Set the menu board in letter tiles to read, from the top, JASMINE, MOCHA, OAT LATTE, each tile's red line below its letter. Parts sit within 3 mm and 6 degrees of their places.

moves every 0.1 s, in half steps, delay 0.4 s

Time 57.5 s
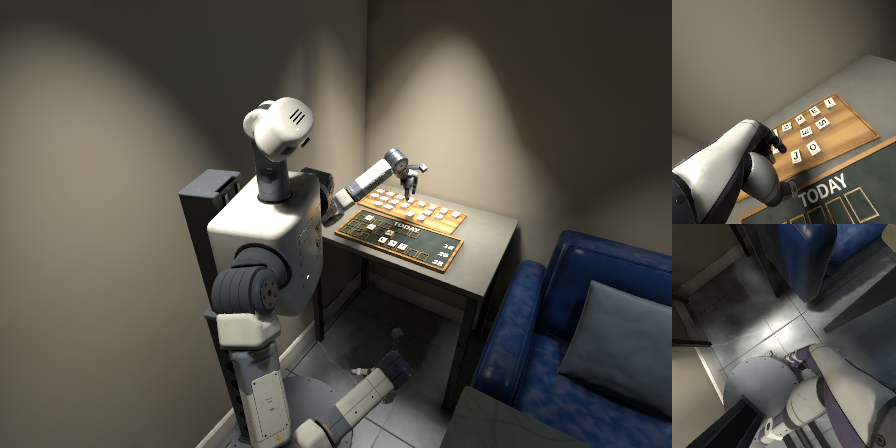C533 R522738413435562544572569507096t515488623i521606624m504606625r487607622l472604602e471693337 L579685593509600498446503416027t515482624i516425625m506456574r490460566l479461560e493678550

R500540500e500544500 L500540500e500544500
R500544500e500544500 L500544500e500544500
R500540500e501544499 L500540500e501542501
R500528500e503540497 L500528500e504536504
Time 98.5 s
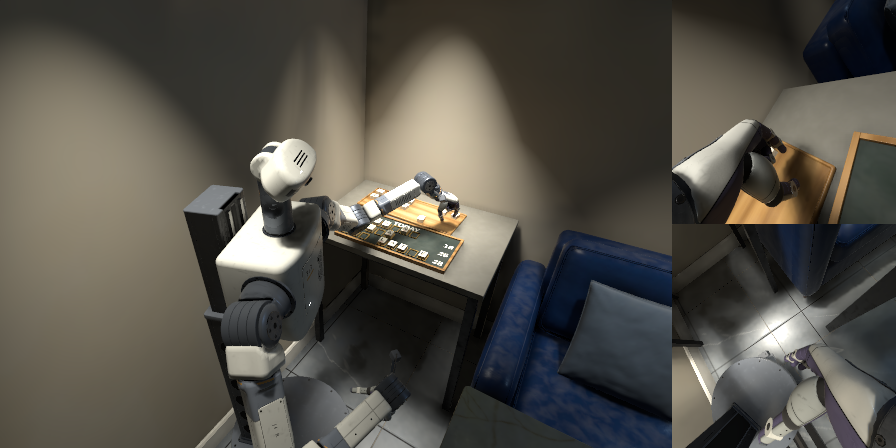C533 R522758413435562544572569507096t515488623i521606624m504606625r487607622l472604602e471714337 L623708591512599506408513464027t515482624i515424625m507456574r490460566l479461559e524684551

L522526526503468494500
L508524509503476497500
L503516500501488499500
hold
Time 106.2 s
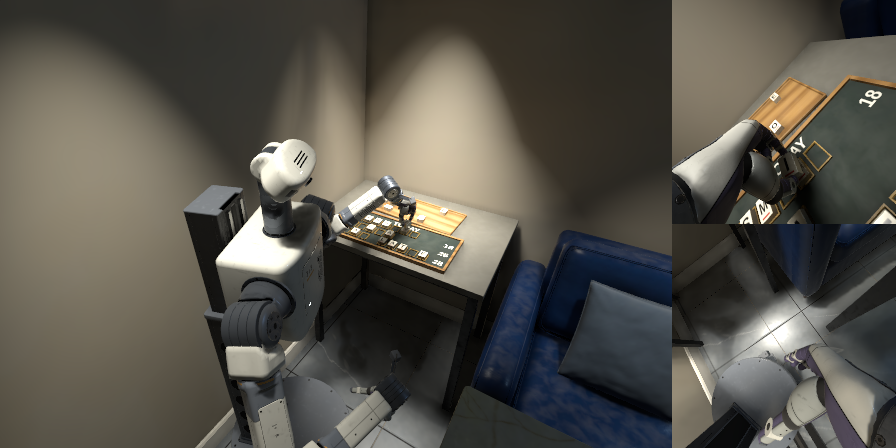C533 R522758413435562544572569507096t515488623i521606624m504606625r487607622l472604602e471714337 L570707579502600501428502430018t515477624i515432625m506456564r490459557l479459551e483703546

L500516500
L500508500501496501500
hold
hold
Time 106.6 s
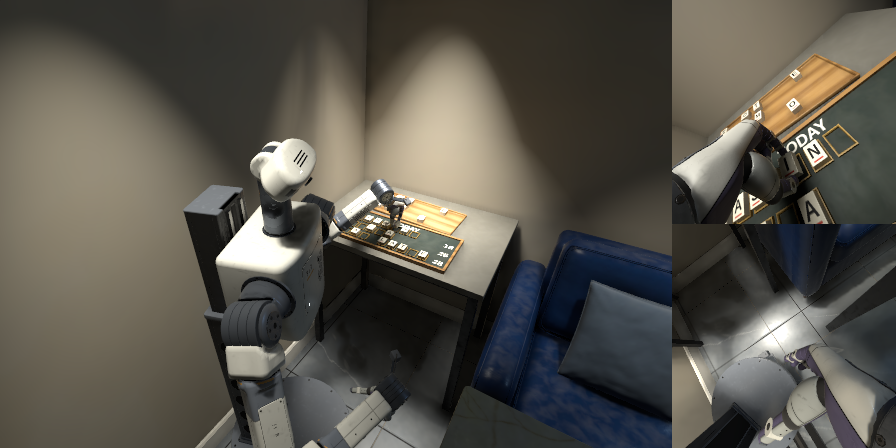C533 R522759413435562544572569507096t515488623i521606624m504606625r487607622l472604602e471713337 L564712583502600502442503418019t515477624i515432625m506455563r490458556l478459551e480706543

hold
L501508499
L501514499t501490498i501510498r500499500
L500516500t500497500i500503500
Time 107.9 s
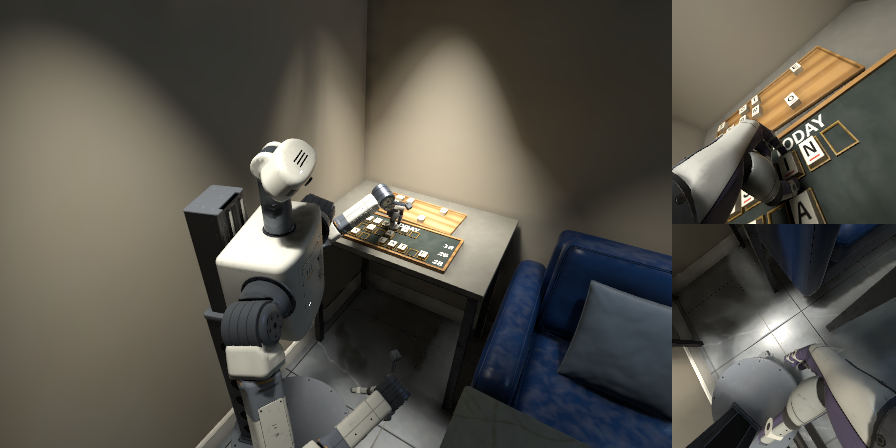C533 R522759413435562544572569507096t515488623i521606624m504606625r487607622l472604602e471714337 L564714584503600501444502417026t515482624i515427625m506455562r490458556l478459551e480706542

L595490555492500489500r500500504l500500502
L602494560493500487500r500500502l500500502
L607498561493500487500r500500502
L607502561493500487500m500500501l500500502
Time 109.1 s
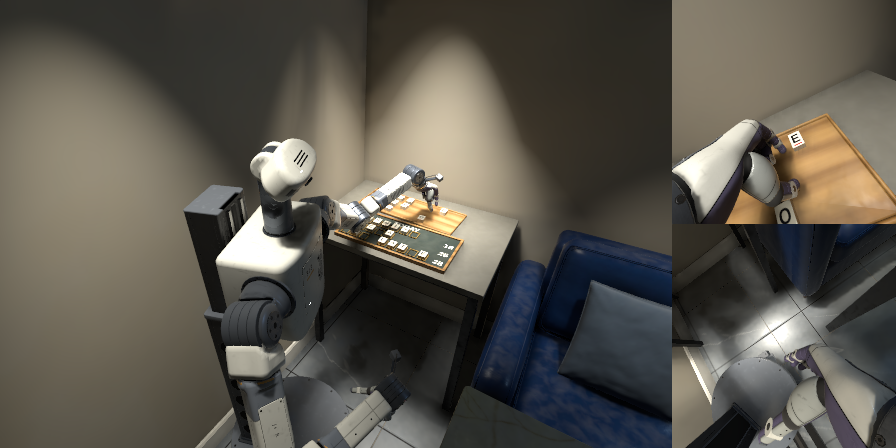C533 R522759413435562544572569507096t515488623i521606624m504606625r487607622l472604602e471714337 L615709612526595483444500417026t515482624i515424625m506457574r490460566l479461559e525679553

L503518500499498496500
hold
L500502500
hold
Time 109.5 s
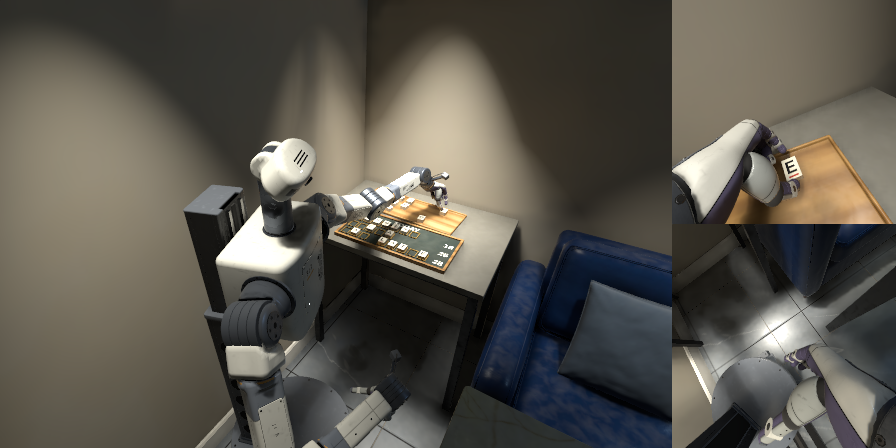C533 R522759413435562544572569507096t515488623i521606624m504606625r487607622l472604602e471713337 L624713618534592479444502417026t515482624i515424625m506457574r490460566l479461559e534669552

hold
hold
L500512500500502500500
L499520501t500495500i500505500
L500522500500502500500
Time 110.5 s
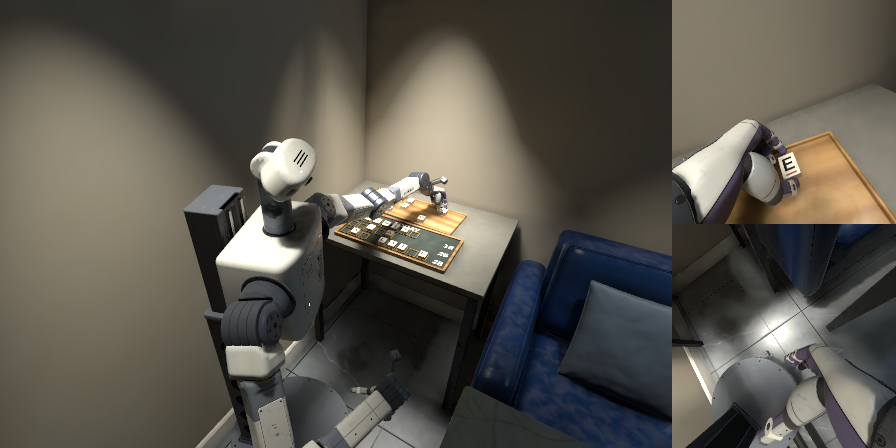C533 R522758413435562544572569507096t515488623i521606624m504606625r487607622l472604602e471713337 L624718618535591478443502418021t515478624i515428625m506457574r490460566l479461559e535669551

L500478500t501485497i502513496r500500497l501500497
L499458499m500500497l501499497
L486454488t501485497m500500497r500500497l501499498
L472464468m500500497r500500497l500500498
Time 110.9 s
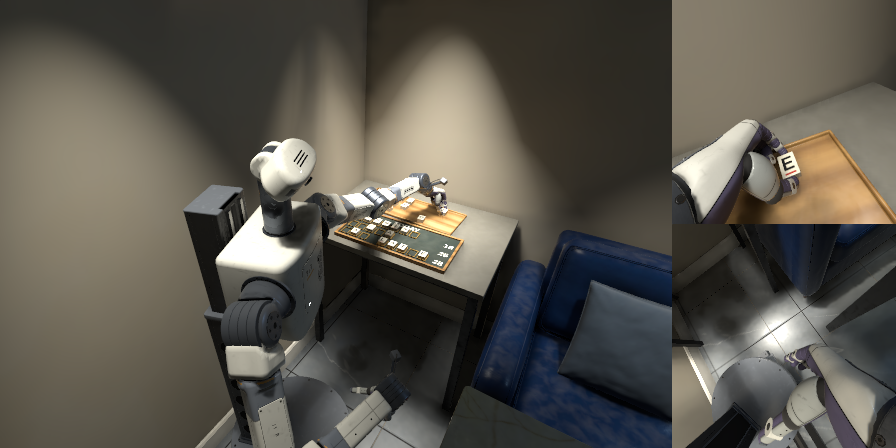C533 R522758413435562544572569507096t515488623i521606624m504606625r487607622l472604602e471713337 L624718618535591478443502418020t515479624i515430626m506457574r490460566l479461559e535669551

L456478448m500500497l500500498e424584505
L443484436m500500497r500500497l500500498e418586496
L430490425
L425492420m500500497r500499497l500499498
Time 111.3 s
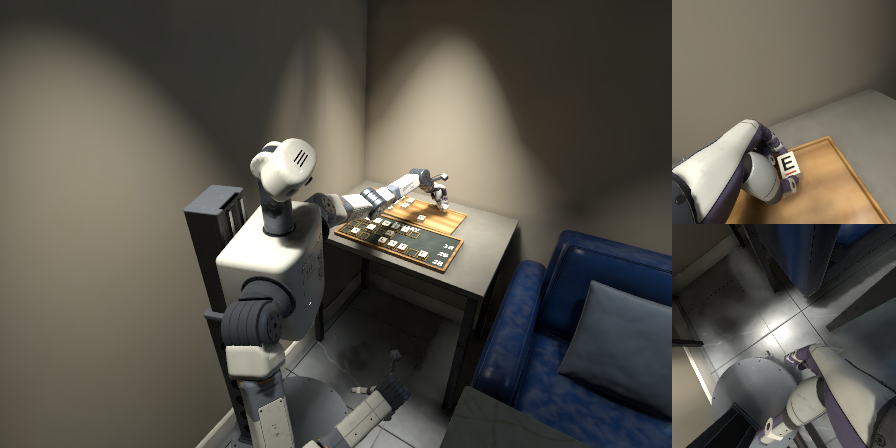C533 R522759413435562544572569507096t515488623i521606624m504606625r487607622l472604602e471713337 L624712618535591479443502418018t515477624i516431625m506457570r491460563l479460556e532672552

L422496420
L422498417
L423500418m500499498r499499499l500499498
L425504417499500501500
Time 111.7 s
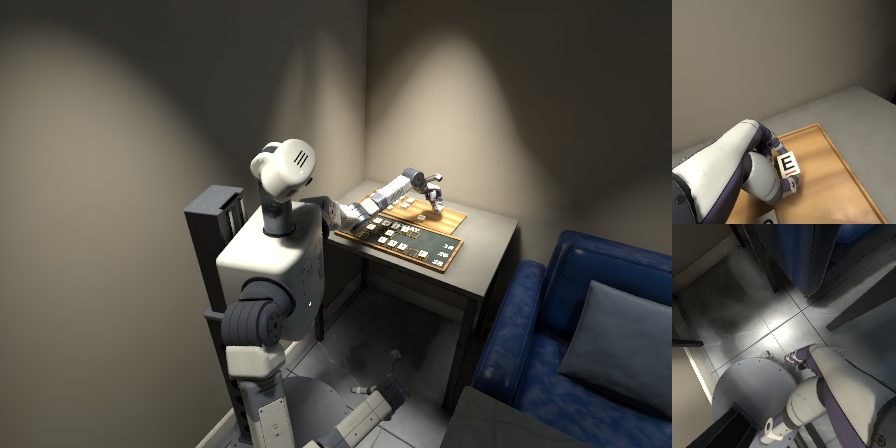C533 R522758413435562544572569507096t515488623i521606624m504606625r487607622l472604602e471714337 L611708603535591479443503418018t515477624i515431625m506457566r491460559l479460554e511692551

L429506421
L435510427t502486497m500499499r500499499
L447516443
L461522457
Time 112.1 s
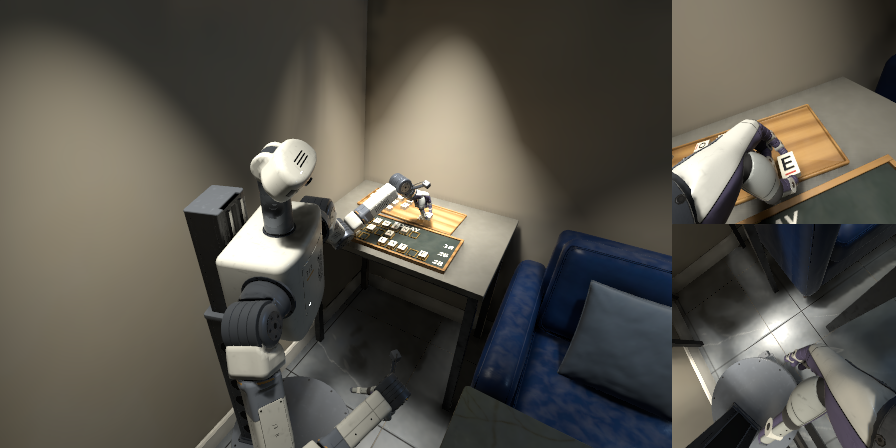C533 R522758413435562544572569507096t515488623i521606624m504606625r487607622l472604602e471714337 L595707587535591479444503418018t515477624i515431625m506456564r490459557l478459551e497704544

L479528476
L493528490
L501518499
hold
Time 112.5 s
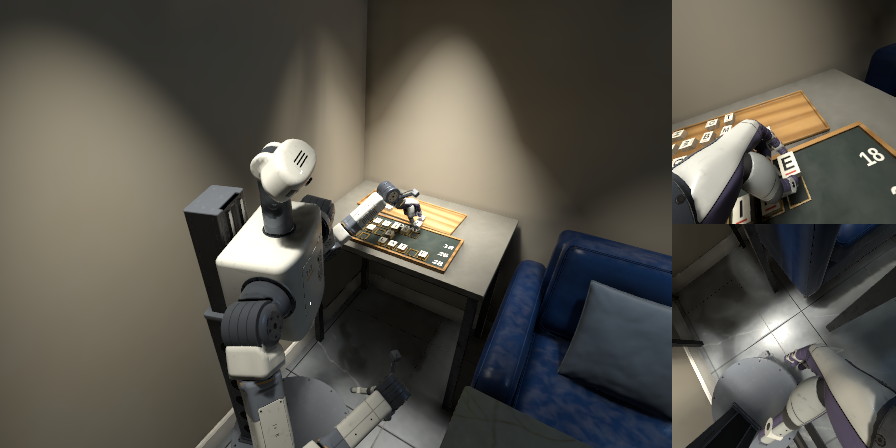C533 R522758413435562544572569507096t515488623i521606624m504606625r487607622l472604602e471714337 L583709574535591479444503417019t515477624i515431625m506455563r490458556l478458551e486711536

hold
hold
hold
L500508500
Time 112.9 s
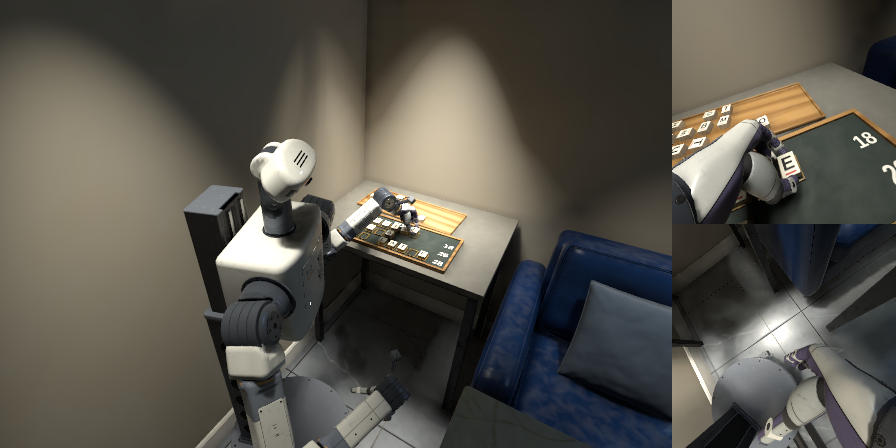C533 R522758413435562544572569507096t515488623i521606624m504606625r487607622l472604602e471714337 L582713571535591479444502417019t515477624i515431625m506455563r490458556l478458551e485713534

L499516501t501489498i501509498r500499500
L497518500t500496500i500503500
L500512500t500501500i500499500r500501500
Lt500503500i500497500r500501500
L500498500t500504500i500497500
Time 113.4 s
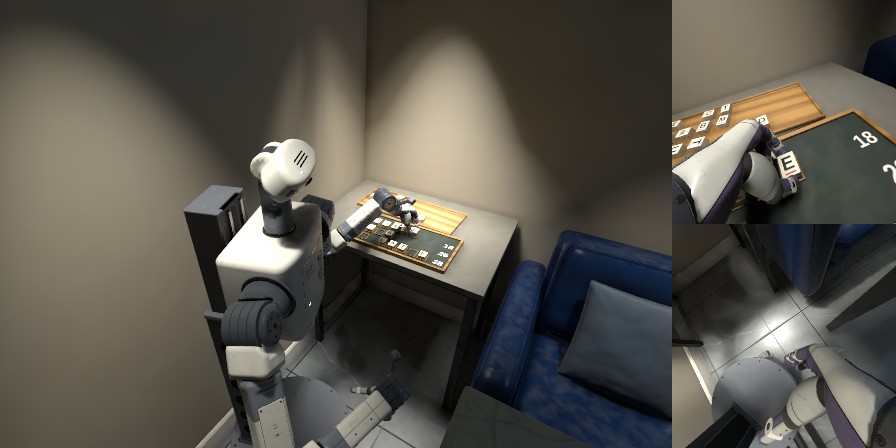C533 R522758413435562544572569507096t515488623i521606624m504606625r487607622l472604602e471714337 L582714571535591479443502418019t515477624i515431625m506455563r490458556l478458551e485713534

L500480500503498503500
L503462503507498510500i500498500m500501503r500501502l500501502
L512454519510496516500i500497500m500501506r500501504l500501503
L523462541512496519500t500501500m500500507l501502506
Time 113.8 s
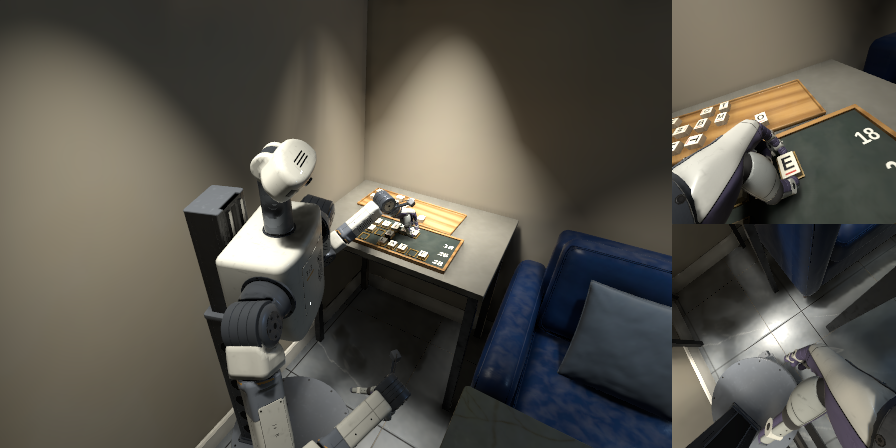C533 R522758413435562544572569507096t515488623i521606624m504606625r487607622l472604602e471714337 L582716572535591479443502418022t515479624i515429625m506455563r490458556l478458551e484713533

L537474570512496519500m500500506r500501506l500501504
L544488591512496519500m500500506e553438560
L548496601512496519500r500500504l500500502e554434556
L548506598512496519500r500500502e554434547
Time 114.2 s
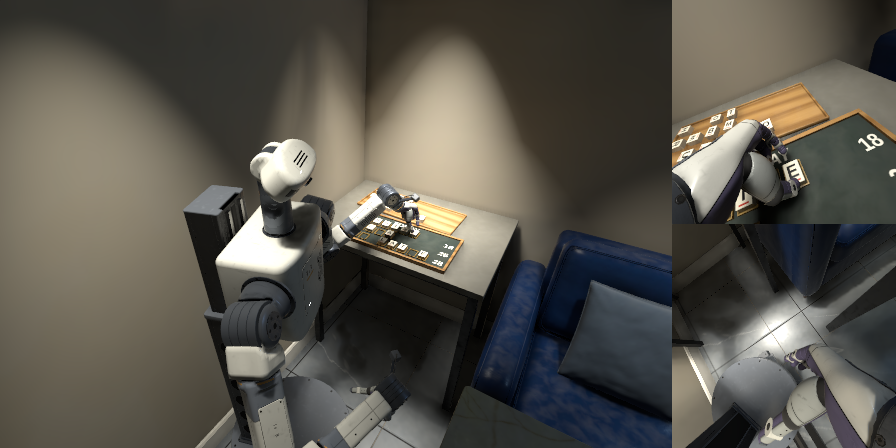C533 R522758413435562544572569507096t515488623i521606624m504606625r487607622l472604602e471714337 L583709576527595485445502416026t515482624i515425625m506456568r490459560l478460554e490708541

L541520583514496520500r500500502
L532530561514494517500l500500502
L518534533512496516500
L508528511510498510500
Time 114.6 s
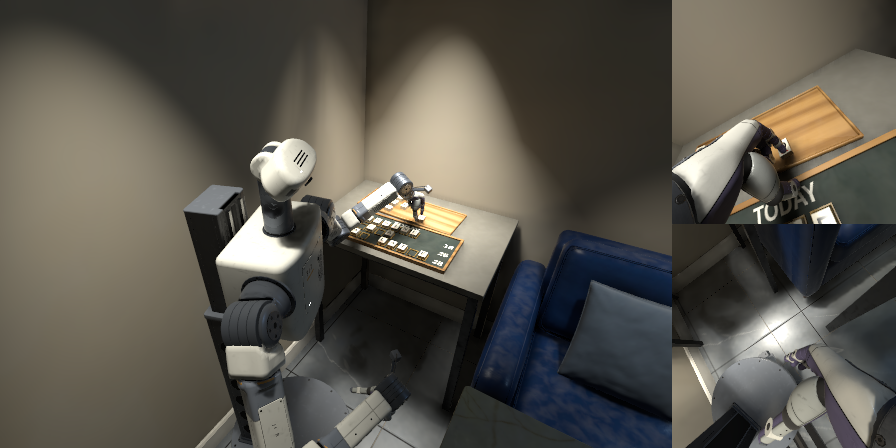C533 R522758413435562544572569507096t515488623i521606624m504606625r487607622l472604602e471713337 L591708592515599492447502415027t515482624i515425625m506456573r490460564l478460557e498698549

L501518501506498506500l501501501
hold
hold
hold
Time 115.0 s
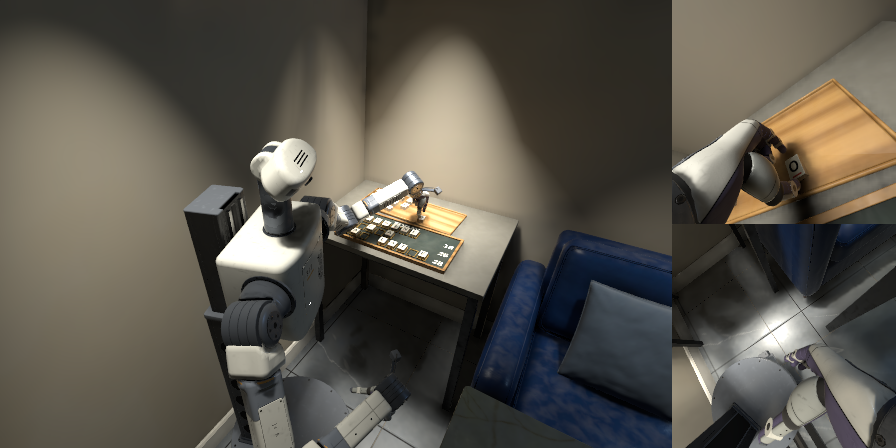C533 R522759413435562544572569507096t515488623i521606624m504606625r487607622l472604602e471713337 L596714604502600501449502414027t515482624i515424625m506456574r490460566l478460559e507689554

hold
hold
hold
L501502499
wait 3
L500510497
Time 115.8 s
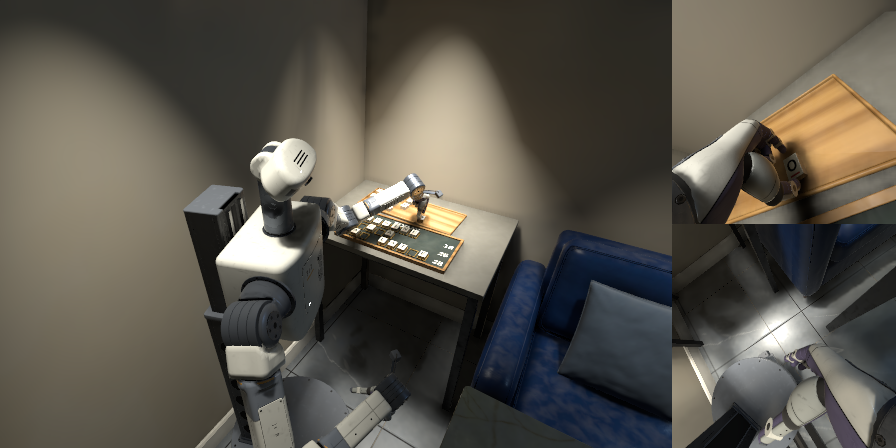C533 R522758413435562544572569507096t515488623i521606624m504606625r487607622l472604602e471713337 L596714604502600502450503414027t515482624i515424625m506456574r490460566l479461560e507690554

L501518496499502501500t500495500i500504500
L500520497
L500512500t500495500i500504500
L500506500t500496500i500504500
Lt500496500i500504500
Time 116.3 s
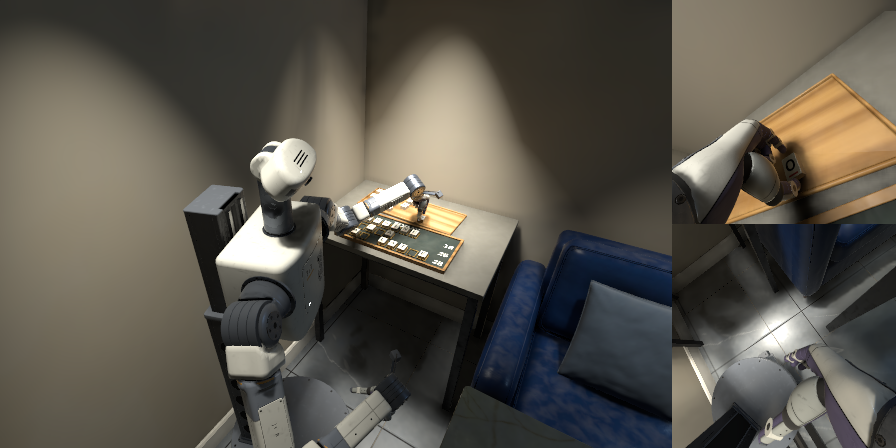C533 R522758413435562544572569507096t515488623i521606624m504606625r487607622l472604602e471713337 L596716603501600502449502414026t515482624i515425625m506456574r490460566l479461560e507690554

Lt500499500i500502500
L500496500t501494499i501507499m500500499r500499499l500499499
L500478500t501488497i502512497m500500497r500500497l500500497
L497458500t501486497i502514497l501500497
L480454497500502500500t501485496i501515496m500500497r500500497l501500497
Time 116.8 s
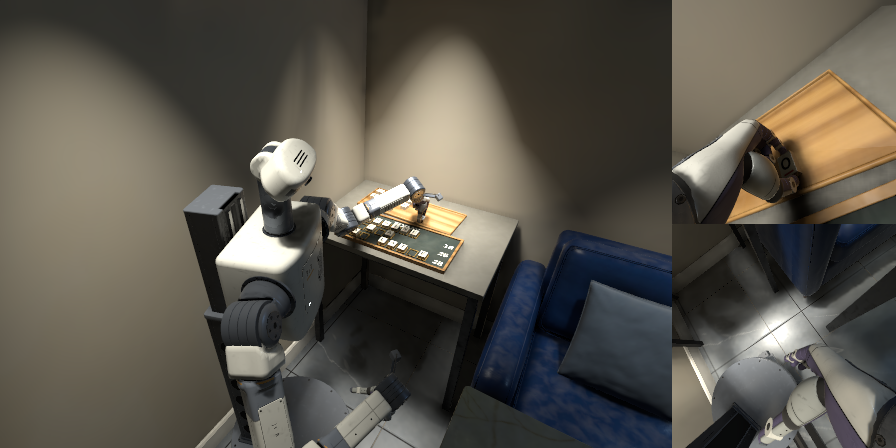C533 R522758413435562544572569507096t515488623i521606624m504606625r487607622l472604602e471713337 L596718603501600502449502414019t515477625i515429626m506456574r490460566l479461560e507691553

L458466491m500500497r500500497l501500497
L432480485500502500500m500500497
L414486480500502500500i502514497m500500497r500500497l500500498
L400490477
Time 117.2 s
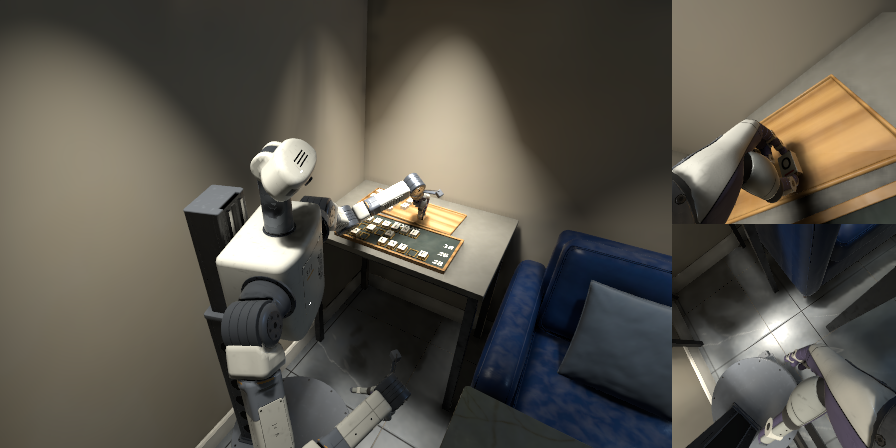C533 R522759413435562544572570507096t515488623i521606624m504606625r487607622l472604602e471713337 L595712603501600502449502414018t515476624i516430625m506456571r491460563l479461557e507689555

L393492476m500500497r499500497l500500498e414536480
L389494474500502500500e413534476
L387496476e413532470
L387498476499502501500m500499498r500499499l500499499e416530462
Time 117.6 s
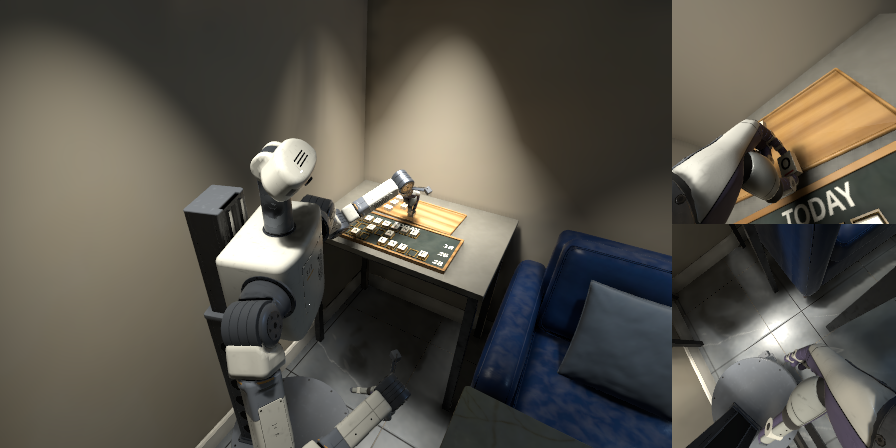C533 R522758413435562544572569507096t515488623i521606624m504606625r487607622l472604602e471713337 L579708599502600502448502415017t515476624i515430625m507456567r491460560l479461554e494695553

L389498474e417524458
R500500500 L389500474499502501500e417522455
L389502474m500500499r500499499l500499499e416520448
L389504474499502501500
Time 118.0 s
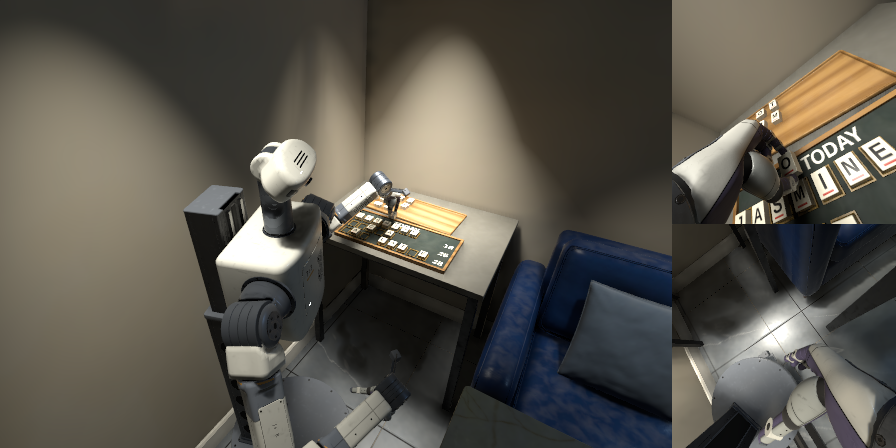C533 R522758413435562544572569507096t515488623i521606624m504606625r487607622l472604602e471714337 L559707594502600502447503415017t515475624i515430625m507456565r490461558l479461553e480701549

L389504474
L396506476499502501500t500486497r500498499l500499499
L404508479500502500500
L422514483
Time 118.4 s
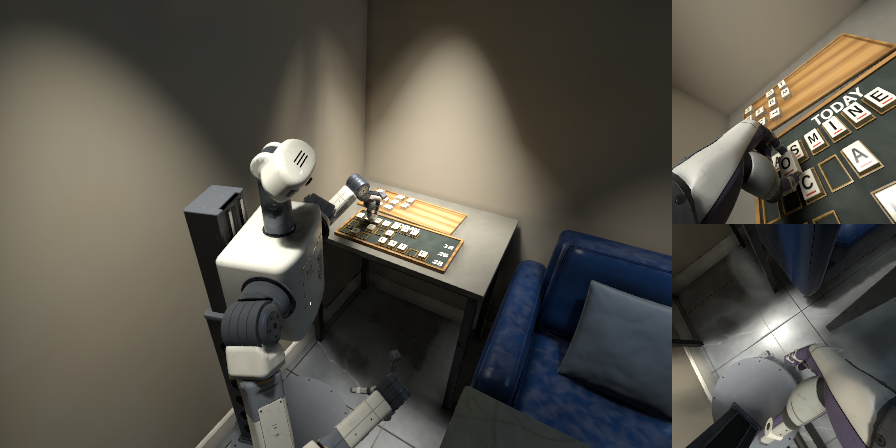C533 R522758413435562544572569507096t515488623i521606624m504606625r487607622l472604602e471713337 L534707588502600502446503416018t515475624i515430625m507455563r490459557l478459551e459706536

L441520488500502500500
L469524494
L489526497499502501500
L500518500
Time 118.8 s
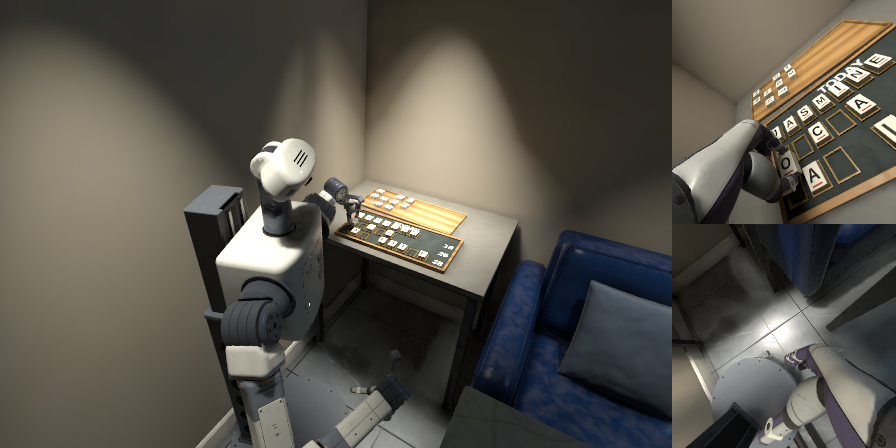C533 R522758413435562544572569507096t515488623i521606624m504606625r487607622l472604602e471713337 L515709584502600502445503417018t515476624i515430625m507455563r490457556l478458551e446708522

hold
hold
hold
hold
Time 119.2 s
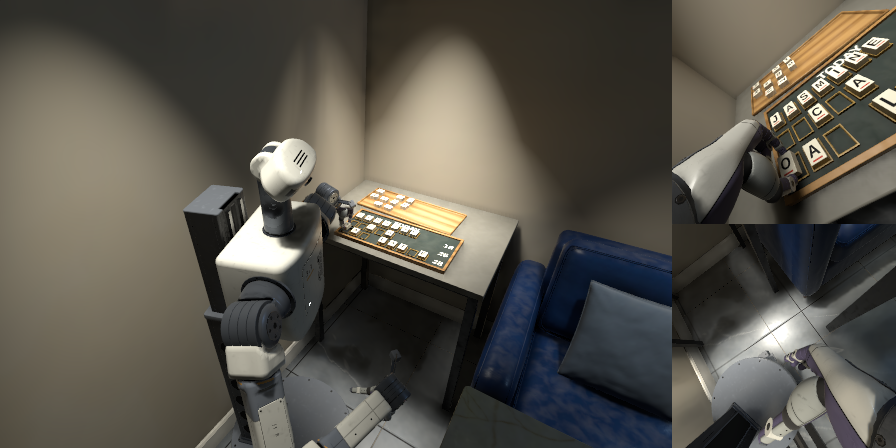C533 R522758413435562544572569507096t515488623i521606624m504606625r487607622l472604602e471713337 L510713583502600502444502417018t515476624i515430625m507455563r490457556l478458551e443708517

L503508500
L504516499501498501500t501489498i501511498
L503516500t500496499i500504499
L500510500t500501500i500499500
L500506500t500503500i500497500
L500500500t500505500i500495500
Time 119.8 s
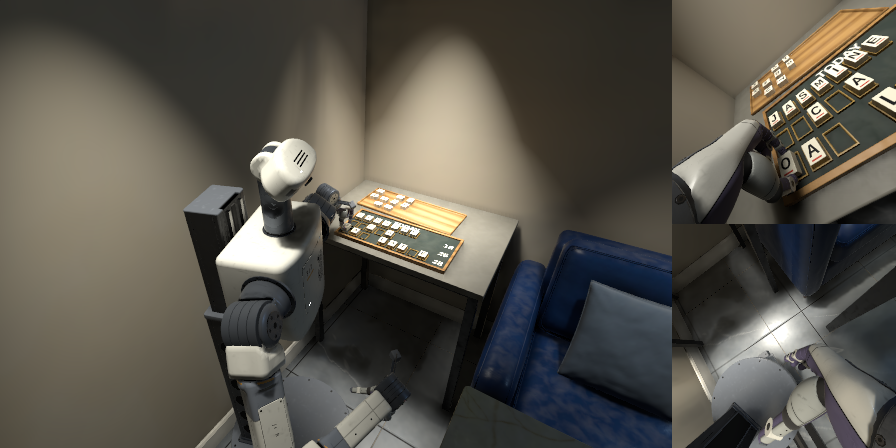C533 R522758413435562544572569507096t515488623i521606624m504606625r487607622l472604602e471713337 L511714583501600502444502417018t515476624i515430625m507455563r490457556l478458551e443709516

L500482500500502500500t500505500i500495500m500501505r500500503l500502504
L503464503i500497500m500502507r500501504l500501503
L517462512500504500500m500502508r500502507l501502506
L534470523500504500500m500500506r499501504l501501502
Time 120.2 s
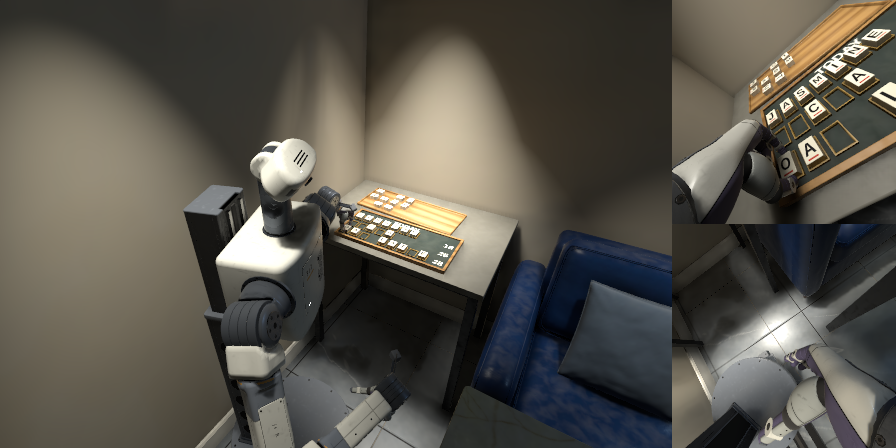C533 R522758413435562544572569507096t515488623i521606624m504606625r487607622l472604602e471713337 L511716583501600502445502417022t514478624i515428625m507455563r490457556l478458551e443709515

L556480538500506500500t501500500m500499504r499500504l500500502
L573486549500506500500m500499503r500500502l500500502
L584490558r500500502
L591494562500504500500r500500502
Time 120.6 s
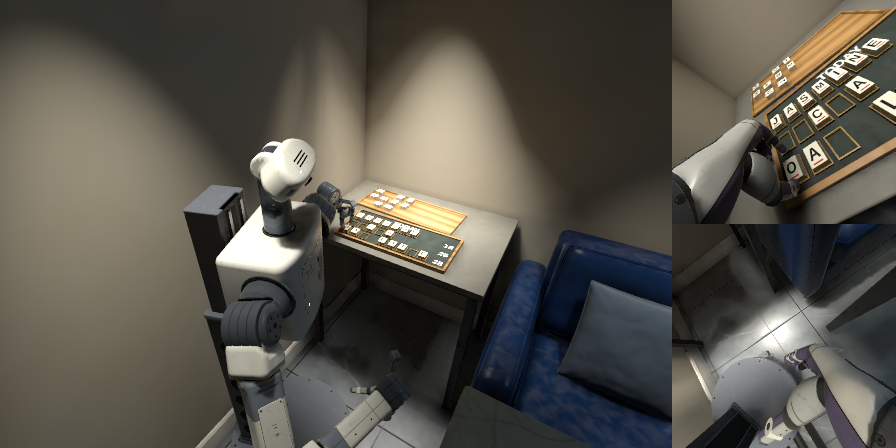C533 R522758413435562544572569508096t515488623i521606624m504606625r487607622l472604602e471713337 L513710584501600502443502418027t514482624i515424625m507457570r490459561l478460555e445707523

L594496562501506499500r500500502l500500502
L595496564501506499500
L592498564501504499500r500501501l501500501
L592500564501504499500
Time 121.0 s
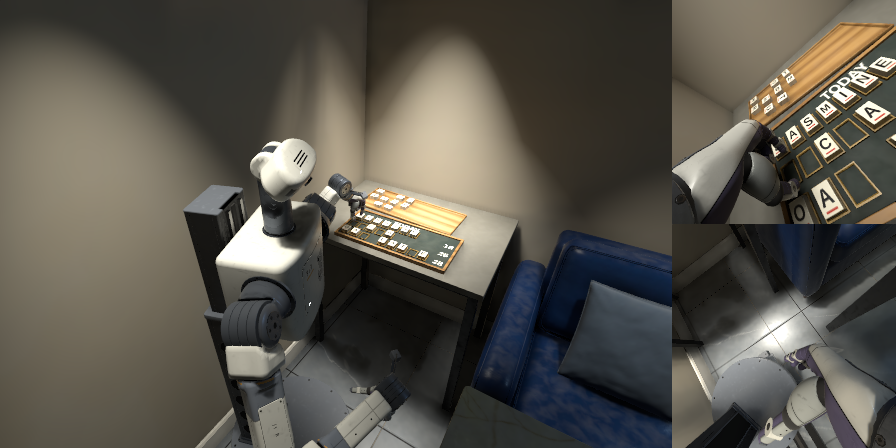C533 R522758413435562544572569507096t515488623i521606624m504606625r487607622l472604602e471713337 L528707594501600502440502420027t515482624i515424625m507456574r490459564l478460558e457704538

L594502565501504499500
L595504564501506499500
L595506564
L594508562501506499500
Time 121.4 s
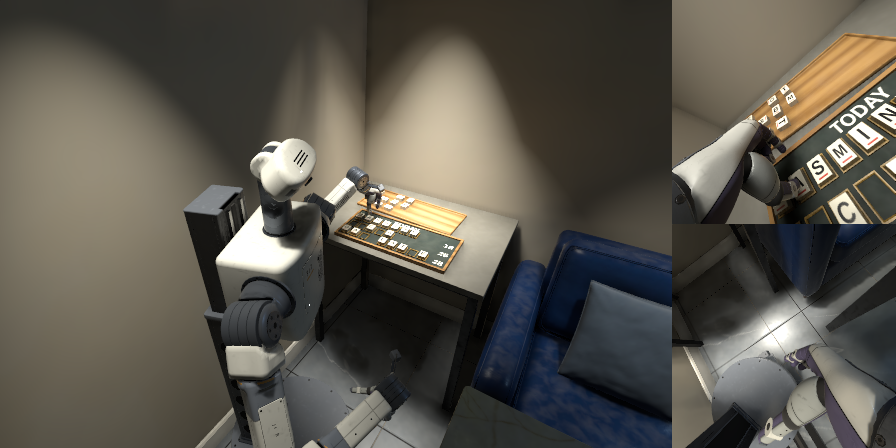C533 R522758413435562544572569507096t515488623i521606624m504606625r487607622l472604602e471713337 L546707607501600502437502422027t515482624i515424625m507456574r490460566l479461559e472698550

L588510559
L581512555501506499500e567442529
L564518543
L548522535501504499500
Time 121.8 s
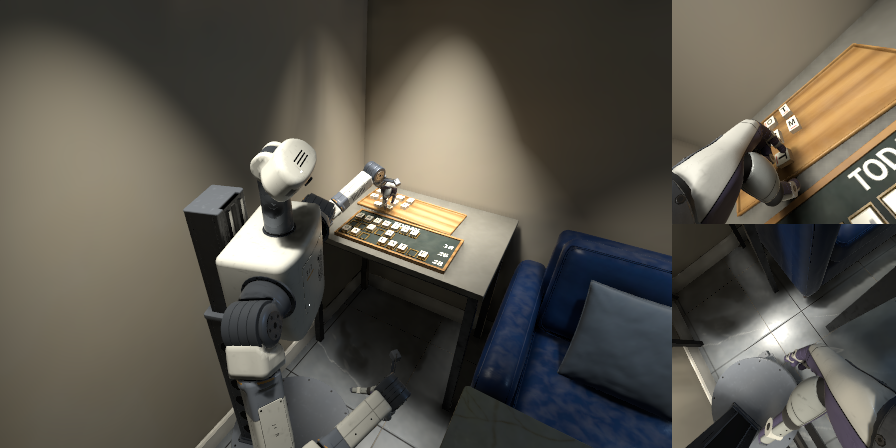C533 R522758413435562544572569507096t515488623i521606624m504606625r487607622l472604602e471713337 L565708620501600501435502424027t515482624i515424625m507456574r490460566l479460559e488689558

L527526519501504499500
L510524507501504499500
L501518499
hold
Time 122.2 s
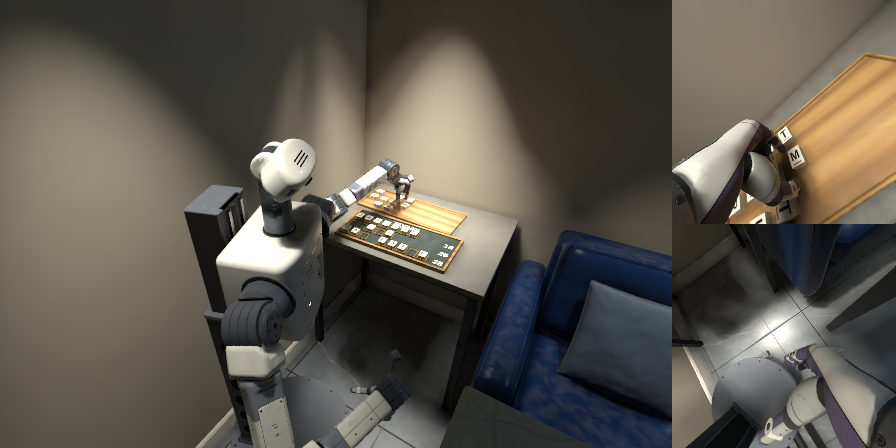C533 R522758413435562544572569507096t515488623i521606624m504606625r487607622l472604602e471714337 L580710631501600502432502427027t515482624i515424625m507456574r490460566l479460559e500678563

hold
hold
hold
L499512501
